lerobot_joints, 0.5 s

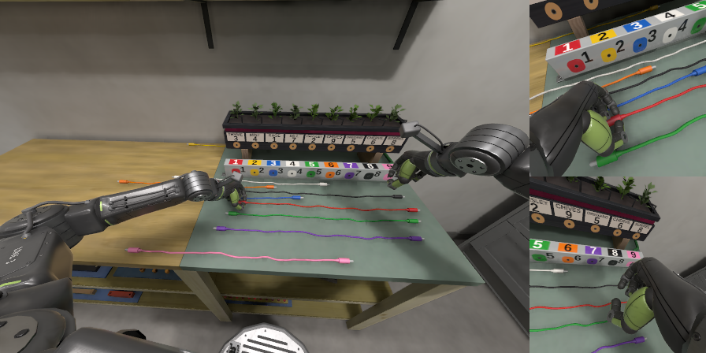R joints 97 63 -87 112 66 -72 77, 523 -255 159, 7 25 -97, 94 -33 -1, 8, tips 17 30 106, 18 64 107, 6 44 74, -10 40 66, -22 39 60. L joints 55 58 -69 115 47 -56 80, 486 167 -1, -1 -44 -90, -98 -15 9, 2, tips 18 -33 106, 19 -58 108, 6 -44 74, -10 -40 66, -21 -39 59. Torso joints 390. Base. Camera 104 16 505, 72 15 -68, 20 -98 0
{"right_j1.pos": 96.7, "right_j2.pos": 62.9, "right_j3.pos": -87.1, "right_j4.pos": 112.5, "right_j5.pos": 65.8, "right_j6.pos": -72.2, "right_j7.pos": 77.4, "right_grip.pos": 9, "right_thumb_x.pos": 17.4, "right_thumb_y.pos": 30.4, "right_thumb_z.pos": 106.5, "right_index_x.pos": 17.6, "right_index_y.pos": 63.9, "right_index_z.pos": 107.5, "right_middle_x.pos": 6.1, "right_middle_y.pos": 43.8, "right_middle_z.pos": 74.5, "right_ring_x.pos": -10.0, "right_ring_y.pos": 40.2, "right_ring_z.pos": 66.3, "right_little_x.pos": -21.7, "right_little_y.pos": 39.3, "right_little_z.pos": 59.6, "left_j1.pos": 55.2, "left_j2.pos": 57.7, "left_j3.pos": -69.1, "left_j4.pos": 115.5, "left_j5.pos": 46.9, "left_j6.pos": -56.0, "left_j7.pos": 80.1, "left_grip.pos": 2, "left_thumb_x.pos": 17.6, "left_thumb_y.pos": -33.3, "left_thumb_z.pos": 106.3, "left_index_x.pos": 18.7, "left_index_y.pos": -57.6, "left_index_z.pos": 107.9, "left_middle_x.pos": 6.3, "left_middle_y.pos": -43.5, "left_middle_z.pos": 73.5, "left_ring_x.pos": -10.1, "left_ring_y.pos": -40.4, "left_ring_z.pos": 65.6, "left_little_x.pos": -21.3, "left_little_y.pos": -39.3, "left_little_z.pos": 59.3, "t1.pos": 390.1, "forward.pos": 0.0, "left.pos": 0.0, "turn_left.pos": 0.0}

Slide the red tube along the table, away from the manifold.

{"right_j1.pos": 96.8, "right_j2.pos": 62.9, "right_j3.pos": -87.0, "right_j4.pos": 112.5, "right_j5.pos": 66.0, "right_j6.pos": -72.4, "right_j7.pos": 77.4, "right_grip.pos": 9, "right_thumb_x.pos": 17.3, "right_thumb_y.pos": 29.4, "right_thumb_z.pos": 106.7, "right_index_x.pos": 17.2, "right_index_y.pos": 64.0, "right_index_z.pos": 107.5, "right_middle_x.pos": 6.0, "right_middle_y.pos": 43.9, "right_middle_z.pos": 74.6, "right_ring_x.pos": -10.0, "right_ring_y.pos": 41.0, "right_ring_z.pos": 66.3, "right_little_x.pos": -21.5, "right_little_y.pos": 39.3, "right_little_z.pos": 59.7, "left_j1.pos": 57.3, "left_j2.pos": 63.4, "left_j3.pos": -70.4, "left_j4.pos": 116.5, "left_j5.pos": 52.0, "left_j6.pos": -53.0, "left_j7.pos": 76.9, "left_grip.pos": 0, "left_thumb_x.pos": 18.6, "left_thumb_y.pos": -45.5, "left_thumb_z.pos": 100.6, "left_index_x.pos": 20.7, "left_index_y.pos": -47.0, "left_index_z.pos": 102.2, "left_middle_x.pos": 6.3, "left_middle_y.pos": -43.9, "left_middle_z.pos": 69.9, "left_ring_x.pos": -10.1, "left_ring_y.pos": -40.7, "left_ring_z.pos": 62.1, "left_little_x.pos": -20.4, "left_little_y.pos": -39.7, "left_little_z.pos": 56.1, "t1.pos": 388.8, "forward.pos": 0.1, "left.pos": 0.0, "turn_left.pos": 0.0}
